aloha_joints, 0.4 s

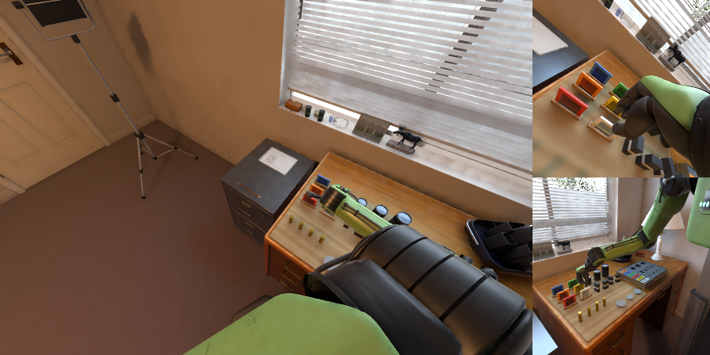R joints -20 43 107 -77 79, 347 -465 118, -4 -9 -100, 49 -87 5, 17, tips 15 31 124, 24 62 126, 6 62 125, -10 40 66. Torso joints 824. Base. Head -28 52. Camera 117 -35 812, 54 -29 -79, -47 -88 0
[-0.346, 0.756, 1.873, -1.347, 1.373, 0.17, 0.015, 0.031, 0.124, 0.024, 0.062, 0.126, 0.006, 0.062, 0.125, -0.010, 0.040, 0.066, 0.824, 0.000, 0.000, 0.000, -0.488, 0.907]

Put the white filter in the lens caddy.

[-0.301, 0.727, 1.787, -1.362, 1.355, 0.17, 0.015, 0.030, 0.124, 0.024, 0.063, 0.125, 0.007, 0.063, 0.125, -0.010, 0.040, 0.066, 0.824, 0.000, 0.000, 0.000, -0.485, 0.907]
